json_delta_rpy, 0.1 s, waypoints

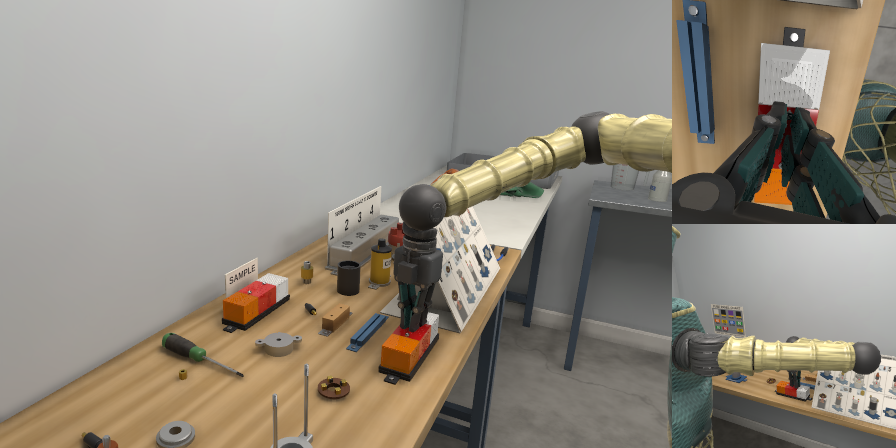R 590 -273 935, 0 0 -100, -98 18 0, 8. Camera 284 647 1435, 45 -84 -31, -88 -48 3

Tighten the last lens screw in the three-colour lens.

{"arm": {"position": {"x": 1.8, "y": -0.7, "z": -3.3}, "rotation": {"roll": 0.0, "pitch": 0.0, "yaw": -6.4}, "grip": 0.05}}
